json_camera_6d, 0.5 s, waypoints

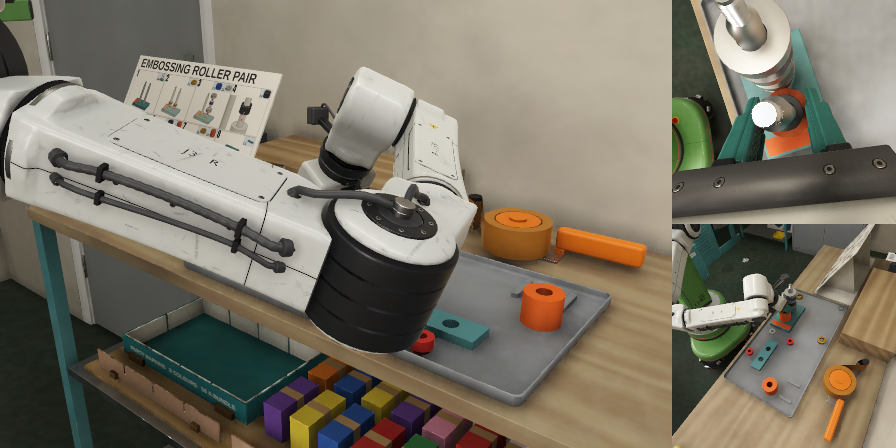R -36 4 905, -35 63 70, 76 -24 60, 41. Camera 432, 0 -93 -37
{"arm": {"position": [-0.036, 0.004, 0.905], "rotation": [-0.544, -0.742, 0.392, 0.762, -0.240, 0.602], "gripper": 0.041}}

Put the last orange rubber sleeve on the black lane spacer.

{"arm": {"position": [0.030, 0.000, 0.868], "rotation": [-0.469, -0.760, 0.451, 0.829, -0.203, 0.521], "gripper": 0.046}}
